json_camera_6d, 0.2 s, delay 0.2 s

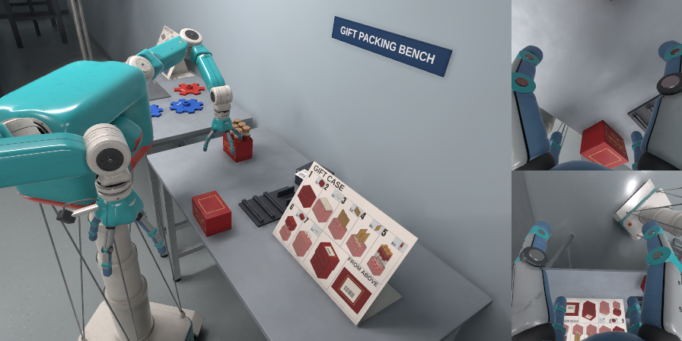R -255 142 723, -4 83 56, 20 -55 81, 126, tips 0 -73 123, 72 0 123, 0 72 123, -72 0 123. L -136 -106 1501, -3 83 55, 82 -30 50, 126, tips 0 85 114, 79 0 118, 0 -80 117, -79 0 118. Base. Camera 916, 4 -83 -56
{"right": {"position": [-0.255, 0.142, 0.723], "rotation": [-0.979, -0.145, 0.140, 0.197, -0.545, 0.815], "gripper": 0.126, "thumb": [0.000, -0.073, 0.123], "index": [0.072, 0.000, 0.123], "middle": [0.000, 0.072, 0.123], "ring": [-0.072, 0.000, 0.123]}, "left": {"position": [-0.136, -0.106, 1.501], "rotation": [-0.577, -0.463, 0.673, 0.816, -0.297, 0.495], "gripper": 0.126, "thumb": [0.000, 0.085, 0.114], "index": [0.079, 0.000, 0.118], "middle": [0.000, -0.080, 0.117], "ring": [-0.079, 0.000, 0.118]}, "base": [0.000, 0.000, 0.000]}

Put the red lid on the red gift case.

{"right": {"position": [-0.255, 0.141, 0.723], "rotation": [-0.979, -0.146, 0.140, 0.197, -0.545, 0.815], "gripper": 0.126, "thumb": [0.000, -0.073, 0.123], "index": [0.072, 0.000, 0.123], "middle": [0.000, 0.072, 0.123], "ring": [-0.072, 0.000, 0.123]}, "left": {"position": [-0.143, -0.033, 1.424], "rotation": [-0.281, -0.535, 0.797, 0.959, -0.128, 0.253], "gripper": 0.126, "thumb": [0.000, 0.089, 0.112], "index": [0.089, 0.000, 0.113], "middle": [0.000, -0.089, 0.113], "ring": [-0.089, 0.000, 0.113]}, "base": [0.000, 0.000, 0.000]}
